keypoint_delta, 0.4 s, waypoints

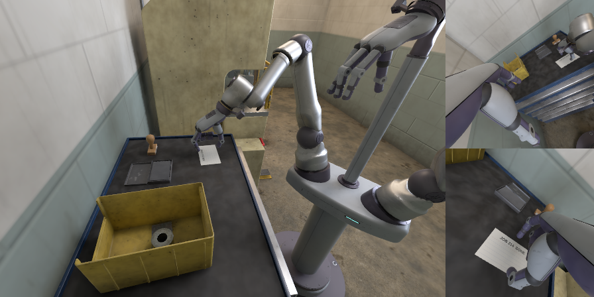R -40 444 648, 2 100 0, -97 2 -23, 38, tips 16 10 132, 26 92 133, 5 36 98, -11 31 88. L 318 135 456, 0 100 0, 96 0 28, 106, tips 17 12 136, 28 -115 137, 5 -116 138, -18 -116 134. Camera 1437, 2 57 82, 100 -4 0

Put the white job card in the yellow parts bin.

R501527501501499498501500497t500500500i500500500m500500500r500500500 L500500500
